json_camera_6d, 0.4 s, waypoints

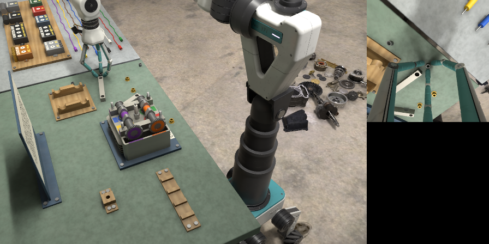R -330 -194 1342, 0 74 68, 82 -39 42, 21, tips 0 -17 199, 14 8 199, -14 8 199. Camera 777, 0 -74 -68
{"arm": {"position": [-0.330, -0.194, 1.342], "rotation": [-0.574, -0.553, 0.604, 0.819, -0.387, 0.424], "gripper": 0.021, "thumb": [0.000, -0.017, 0.199], "index": [0.014, 0.008, 0.199], "middle": [-0.014, 0.008, 0.199]}}

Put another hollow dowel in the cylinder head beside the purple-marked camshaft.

{"arm": {"position": [-0.330, -0.193, 1.343], "rotation": [-0.575, -0.552, 0.604, 0.818, -0.387, 0.426], "gripper": 0.013, "thumb": [0.000, -0.014, 0.199], "index": [0.010, 0.006, 0.199], "middle": [-0.010, 0.006, 0.199]}}
